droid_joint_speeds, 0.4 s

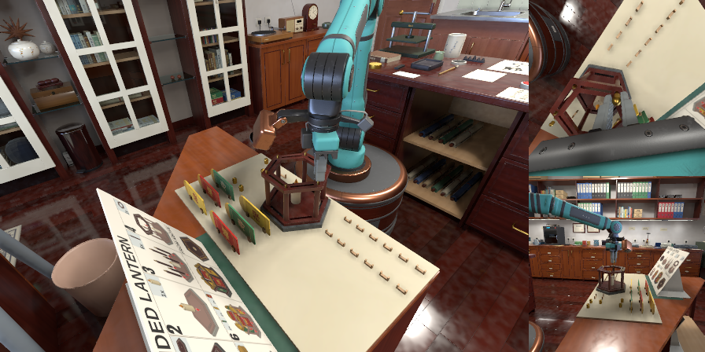R joints -18 12 93 0 75 68, 735 221 177, 0 0 -100, 76 64 0, 15. Base. Camera 1198 474 546, -59 -55 -58, -65 76 -5

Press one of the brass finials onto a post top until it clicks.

[0.00, 0.01, 0.03, 0.00, -0.04, 0.00, 1.00, 0.000, 0.000, 0.000]
